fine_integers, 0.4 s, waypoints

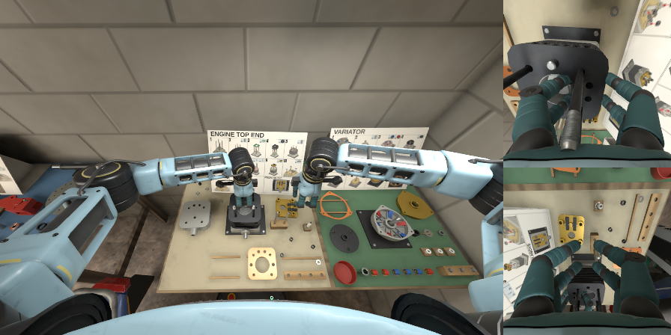R 403 -172 1005, 0 0 -100, -100 -1 0, 17, tips 18 -16 131, 19 17 131, -19 16 131, -19 -16 131. L 442 27 934, 1 -1 -100, 100 5 1, 39, tips 19 29 130, 19 -27 131, -19 -27 131, -19 26 130. Base. Head 0 52. Camera 129 0 1526, 62 0 -79, 0 -100 0
40334,-17168,100471,-22322,22103,-9,1679,1838,-1647,13145,1857,1652,13070,-1857,1578,13092,-1857,-1569,13110,44203,2738,93435,21544,22626,-50,3948,1924,2883,13048,1857,-2685,13082,-1857,-2688,13053,-1857,2650,13035,0,0,0,-10,9010

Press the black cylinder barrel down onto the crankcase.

40360,-17253,100456,-22315,22097,8,1705,1838,-1698,13146,1857,1729,13083,-1857,1567,13096,-1857,-1616,13115,44125,2558,93245,22198,22289,29,4820,1847,3171,13115,1857,-3209,13073,-1857,-3178,13124,-1857,3232,13089,-3,-2,-1,-8,9007
